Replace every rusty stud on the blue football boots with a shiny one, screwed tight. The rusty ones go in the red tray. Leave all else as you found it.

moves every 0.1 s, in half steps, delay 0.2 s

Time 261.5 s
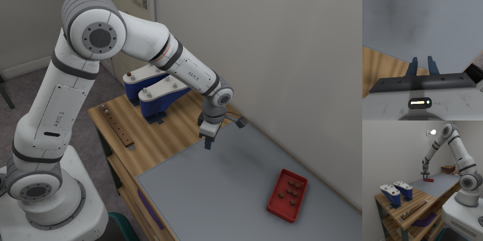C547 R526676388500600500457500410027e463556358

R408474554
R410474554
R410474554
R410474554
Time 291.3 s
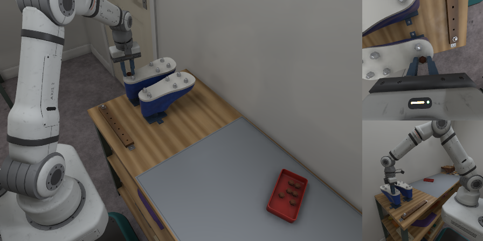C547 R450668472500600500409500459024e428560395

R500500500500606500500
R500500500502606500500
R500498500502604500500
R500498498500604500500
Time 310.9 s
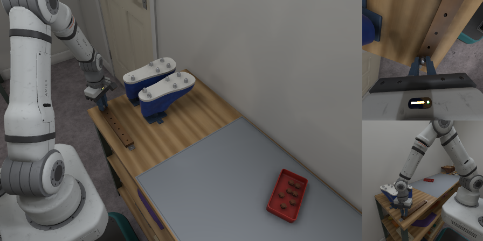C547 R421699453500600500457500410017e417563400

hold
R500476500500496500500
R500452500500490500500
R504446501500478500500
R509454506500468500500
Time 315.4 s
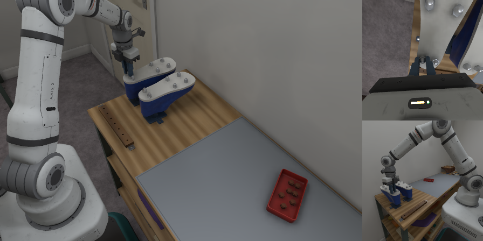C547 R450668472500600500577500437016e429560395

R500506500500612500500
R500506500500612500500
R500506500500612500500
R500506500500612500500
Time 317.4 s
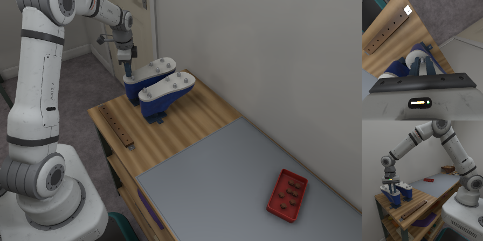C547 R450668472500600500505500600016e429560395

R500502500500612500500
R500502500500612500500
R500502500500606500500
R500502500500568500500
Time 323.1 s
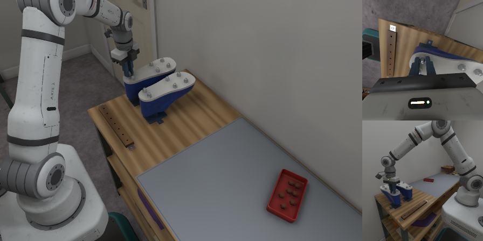C547 R450668472500600500555500583016e429560395

R500500502500564500500
hold
R500500502500504498500
hold
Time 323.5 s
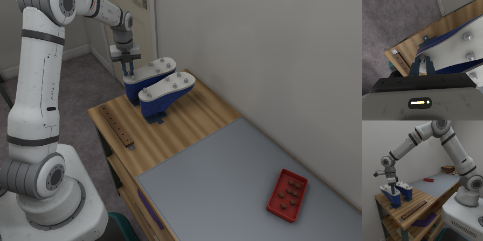C547 R450668472500600500598500520016e429560396

hold
R500500502502496500510
R500500502502494500508
R500500502500488500500
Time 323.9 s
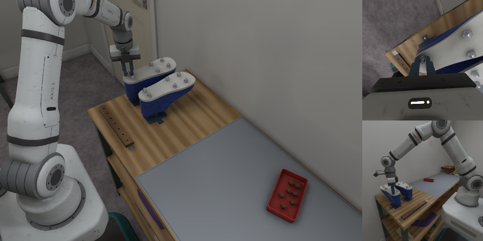C547 R450668472500600500598500518016e429560396

R500500500500480500500
R500498500500460500500
R500498500500438500500
R500500500500414500500
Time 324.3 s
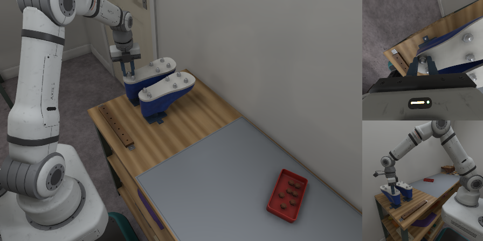C547 R450669472500600500596500527024e429560396

R500500500500398500500
R500500498500392500500
R500500500500390500500
R500500500500388500500
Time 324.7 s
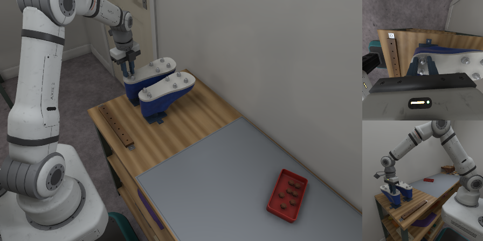C547 R450668472500600500564500577024e429560396

R500500500500388500500
R500498500500388500500
R500498500500390500500
R500500500500390500500
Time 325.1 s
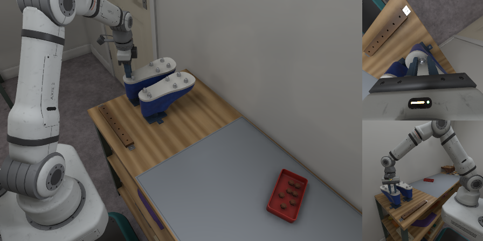C547 R450669472500600500487500599024e429560395

R500500498500388500500
R500500498500388500500
R500500500500392500500
R498500500498406500500
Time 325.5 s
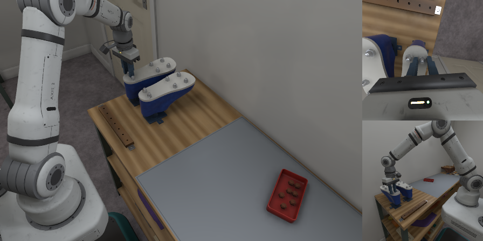C547 R450668472500600500424500565024e429560395

R498500500500426498476
R500498500500454500500
R500498500500480500500
R500500500500504500500
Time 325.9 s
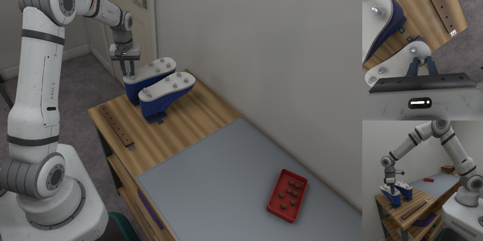C547 R450669472500600500400500491024e428560395

R500500500500526500500
R500502500500562500500
R500502500500592500500
R500502500500606500500
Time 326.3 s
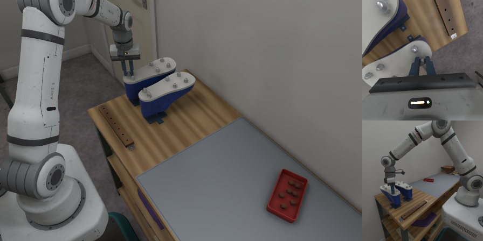C547 R450668472500600500401500487016e429560395

R500502500500608500500
R500502500500608500500
R500502500500608500500
R500502500500608500500
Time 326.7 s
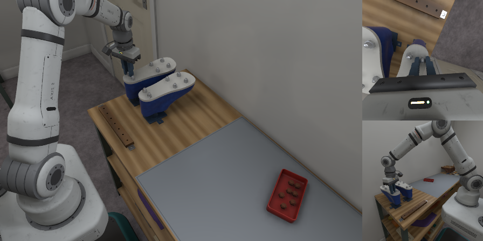C547 R450668472500600500420500560016e429560395

R500502500500608500500
R500502500500608500500
R500502500500608500500
R500502500500608500500
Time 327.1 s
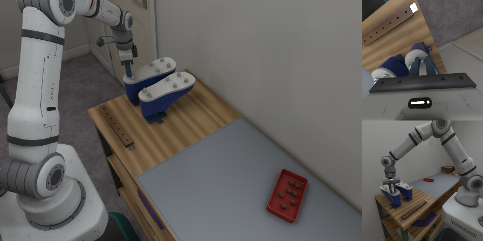C547 R450668472500600500478500598016e429560395

R500502500500610500500
R500502500500610500500
R500502500500604500500
R500502500500586500500
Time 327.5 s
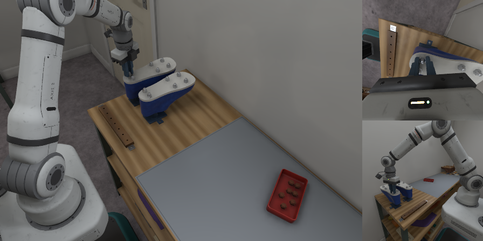C547 R450668472500600500563500577016e429560395

R500502500500564500500
R500500500500538500500
R500500500500516500500
hold
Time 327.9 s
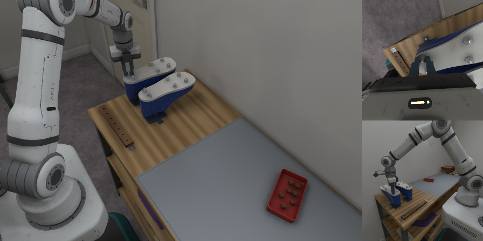C547 R450668472500600500597500526017e429560395

hold
R500500500500502500510
R500500500500502500508
hold
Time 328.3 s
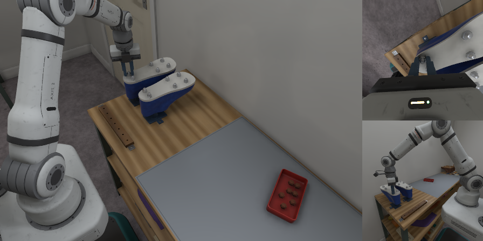C547 R450668472500600500598500520017e429560395

hold
R500494500500500500529
R500468500
R500436500
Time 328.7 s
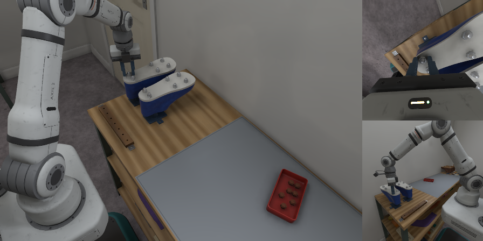C547 R450668472500600500598500519025e429560395

R498414498
R498406498
R500420500
R500442498
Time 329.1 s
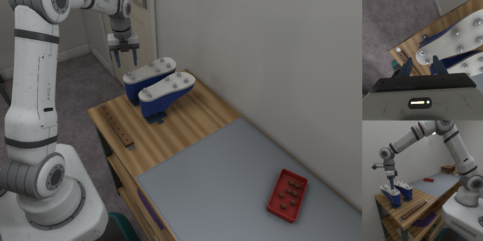C547 R450654472500600500598500519054e427557391

R500470500
R500490500
hold
hold
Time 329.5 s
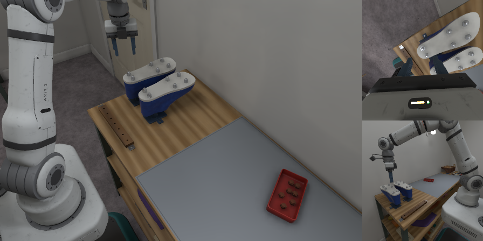C547 R450643472500600500598500519054e426554387

hold
hold
hold
hold
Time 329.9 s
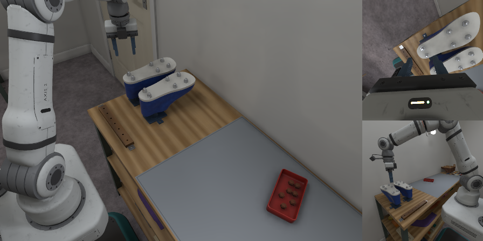C547 R450643472500600500598500519054e426554387

hold
hold
hold
hold
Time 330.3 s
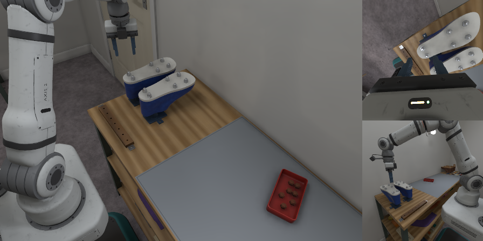C547 R450644472500600500598500519054e426554387

done
